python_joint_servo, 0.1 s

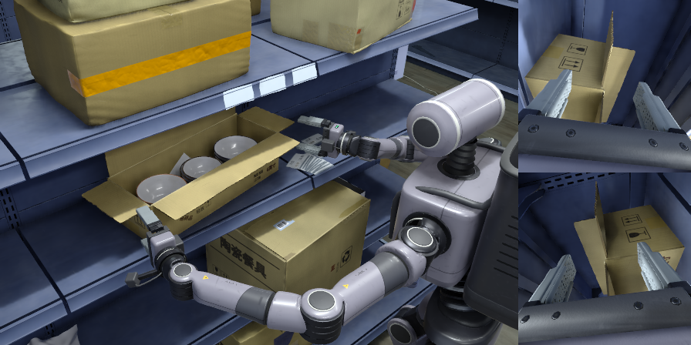R joints 65 20 -64 118 -9 -78 -26, 539 -30 133, 98 21 0, -1 1 -100, 84. L joints 100 82 -101 66 2 35 0, 580 568 134, 94 -34 -1, 1 0 100, 84. Torso joints 341. Camera -209 1159 941, 50 -65 -56, -79 -61 1
right.servo_j([1.128, 0.347, -1.110, 2.057, -0.153, -1.366, -0.445])
right.gripper.move(0.084)
left.servo_j([1.742, 1.425, -1.760, 1.157, 0.032, 0.617, -0.006])
left.gripper.move(0.084)
torso.move(0.341)

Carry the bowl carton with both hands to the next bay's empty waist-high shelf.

right.servo_j([1.118, 0.354, -1.137, 2.222, -0.175, -1.527, -0.447])
right.gripper.move(0.089)
left.servo_j([1.764, 1.568, -1.745, 1.275, -0.037, 0.644, 0.038])
left.gripper.move(0.089)
